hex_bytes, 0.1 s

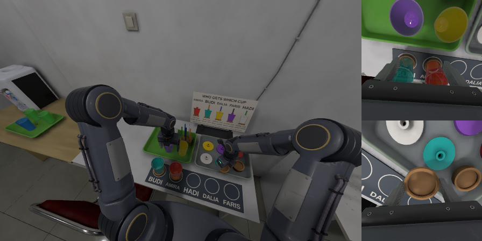R 255 702 327, 0 100 0, 89 0 46, 71. L -66 622 405, 0 100 -1, 98 -1 -21, 91. Base. Camera 788, 0 70 72, 100 0 0

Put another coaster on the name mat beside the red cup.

8466F582C7FB80079369891F78181580D8037932C7800800800
